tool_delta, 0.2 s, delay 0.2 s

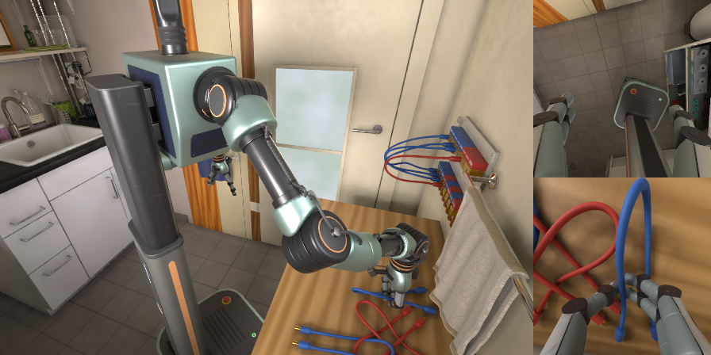R 350 711 492, 3 100 0, 8 0 100, 1, tips 0 -8 145, 12 9 146, -12 10 147. L -223 685 1074, 0 100 0, 81 0 -58, 126, tips 0 75 145, 12 -74 147, -12 -74 147. Base. Camera 1523, -1 51 86, 100 2 0

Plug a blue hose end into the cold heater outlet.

R500500504500500500499t500501500i500499499m500499500 L500500500 B500500500
